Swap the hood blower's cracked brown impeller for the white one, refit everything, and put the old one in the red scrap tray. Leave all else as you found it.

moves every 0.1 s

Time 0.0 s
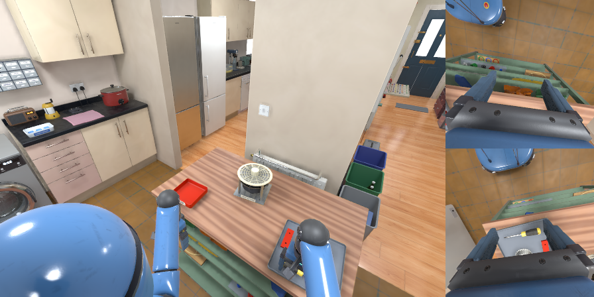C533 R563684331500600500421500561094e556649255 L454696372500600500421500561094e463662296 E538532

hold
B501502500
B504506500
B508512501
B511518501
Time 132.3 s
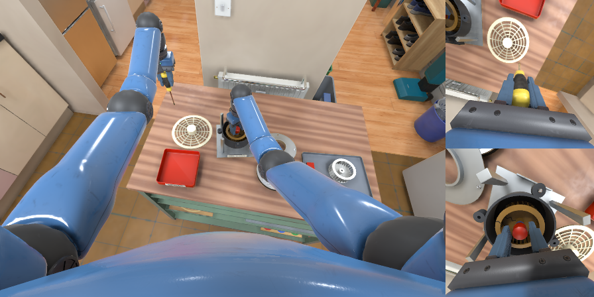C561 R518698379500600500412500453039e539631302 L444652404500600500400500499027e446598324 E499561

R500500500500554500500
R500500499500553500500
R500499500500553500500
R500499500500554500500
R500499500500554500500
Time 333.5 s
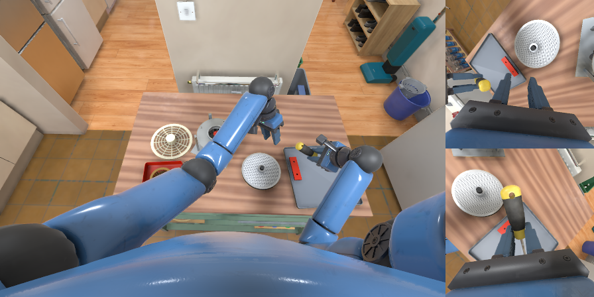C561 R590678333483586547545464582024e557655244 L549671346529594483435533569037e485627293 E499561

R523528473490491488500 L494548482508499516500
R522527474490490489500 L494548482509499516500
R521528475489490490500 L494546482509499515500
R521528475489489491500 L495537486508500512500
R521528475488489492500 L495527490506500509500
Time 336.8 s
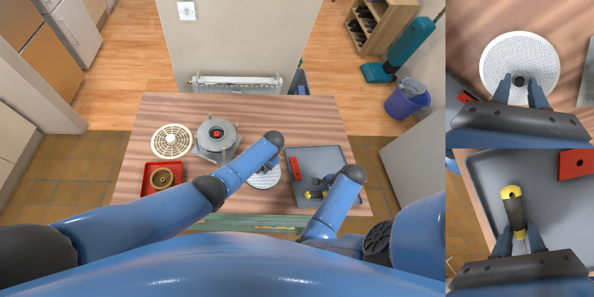C561 R611720308500600500494500600033e559655247 L546712337500600500430500571037e491631283 E499561

L500500500500500500463
hold
hold
hold
hold
hold
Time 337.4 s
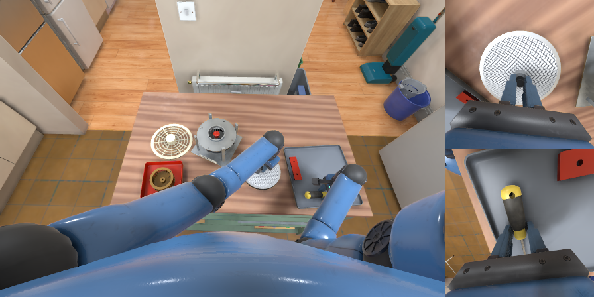C561 R611720308500600500494500600033e559655247 L546712337500600500430500571018e491631283 E499561

hold
hold
R500487500 L499485500500499500500
R500474500500499500512 L498470501500498500500
R499470500500494500500 L494459504500496500500
R498472501501489500500 L489453507500494500500
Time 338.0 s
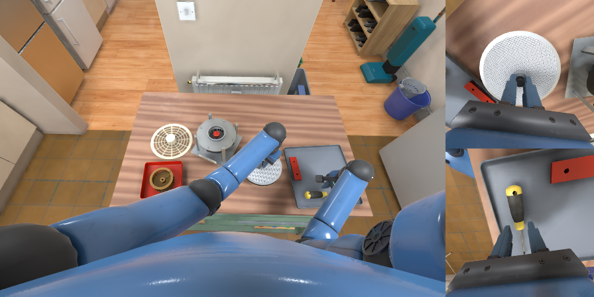C561 R611709308500600501488499599042e559655247 L544699338500600500427500568018e488634281 E499561

R495475503501485499500 L484451510500494500500
R493478506501482498500 L481453514500494500500
R491480508502481499500 L479456516500493500500
R490481510502482499500 L476457517500493500500
R489482510501482498500 L474459519501494500500
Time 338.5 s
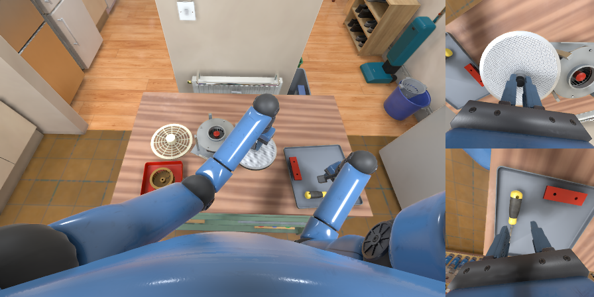C561 R606698312502600504455497589045e559655246 L532674345501600500419501558018e484634284 E499561

R488482511501481498500 L473461520502494499500
R487483511501481499500 L471464522506494496500
R486484512501482499500 L469468525510494494500
R485485512502482498500 L466475527509493495500
R485485513502481498500 L463481528506493497500
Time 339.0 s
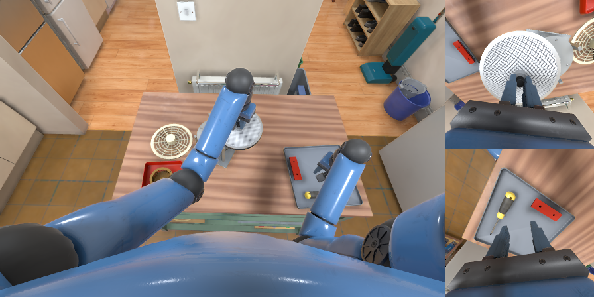C561 R599689319504600508426498568045e559655248 L515657359508599513412501548018e476635289 E499561

R485486513501481498500 L460494527501494500500
R486486513501482498500 L461507525495494503500
R487486512501482498500 L468519520490494505500
R489487511501484498500 L476528513489494505500
R493492506501491499500 L482534510493495503500
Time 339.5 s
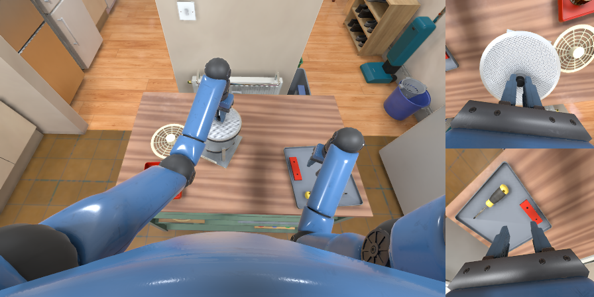C561 R592681325505599511409500540045e560654251 L497667370501600500407501538018e470630297 E499561

L486535508498495501500
L491526504500496500500
L496516501
L499506500501499500500
hold
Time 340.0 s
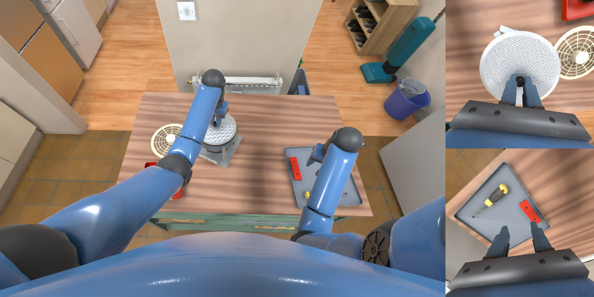C561 R591681326505599511408500540045e560654252 L494678372500600500406500533018e468631298 E499561

hold
L500499500
R500499500 L500500500
R500499500500499500500 L500506499
L500513498
L500516499
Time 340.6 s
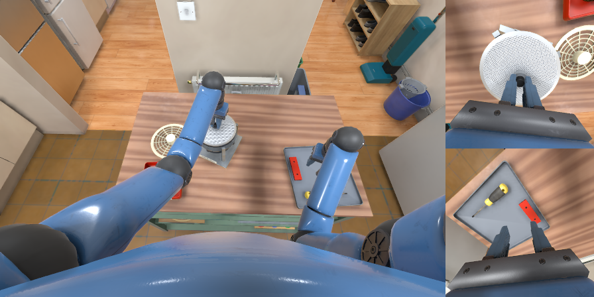C561 R591681326505599511408500539045e560654252 L494681372500600500406500533018e468632297 E499561

L500513499
L500507500
hold
hold
R500500500
L500502499500500500519
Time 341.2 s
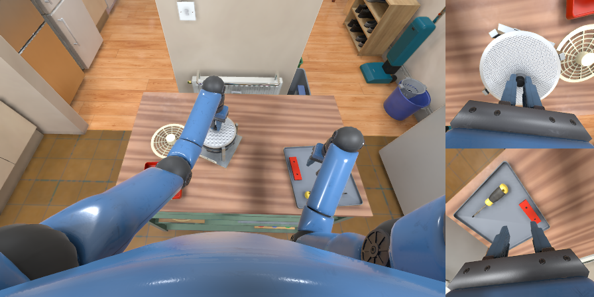C561 R591681326505599511408500539045e560654252 L494684372500600500406500533018e468632297 E499561

L500501499
L500500499
L500500500
hold
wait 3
L501500500500500500497
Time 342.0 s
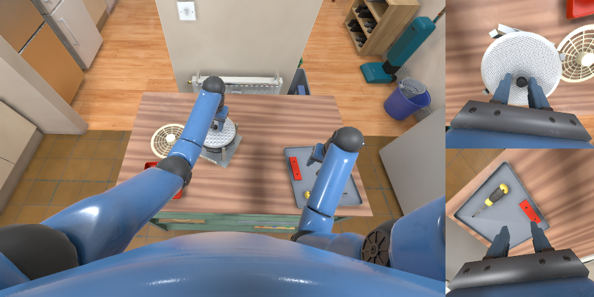C561 R591681326505599511408500539045e560654252 L494684372500600500406500533037e468632297 E499561

hold
L501500500
hold
hold
L500500500500500500497
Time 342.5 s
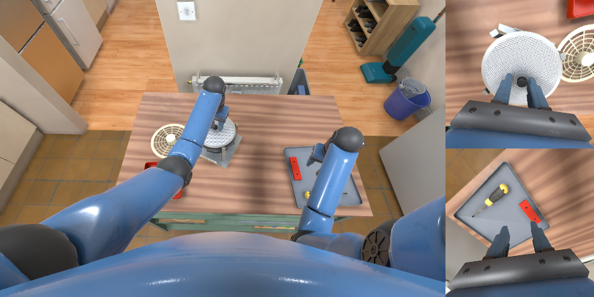C561 R591681326505599511408500539045e560654252 L494684372500600500406500533034e468632297 E499561

hold
L500500500500500500497
hold
L500500500500500500497
hold
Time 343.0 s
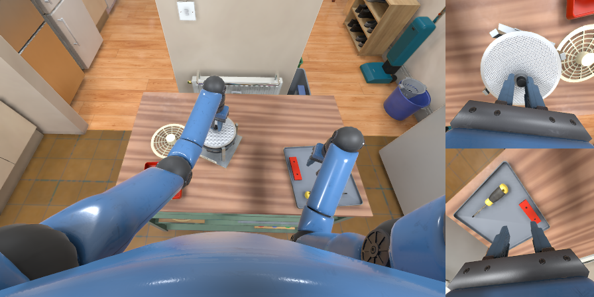C561 R592681326505599511408500539045e560654252 L494684372500600500406500533025e468632297 E499561

L501500500500500500497
hold
L500500500500500500497
hold
L500500499500500500497
hold
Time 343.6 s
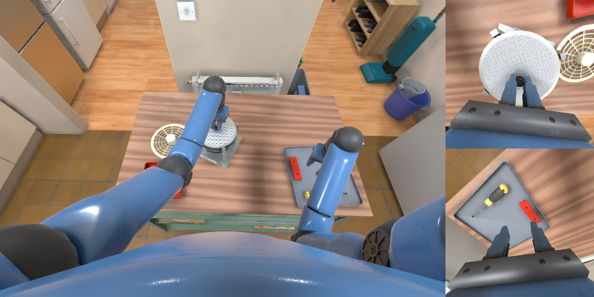C561 R591681326505599511408500539045e560654252 L494684372500600500406500533018e468632297 E499561

hold
L500500500
hold
hold
L500500500500500500519
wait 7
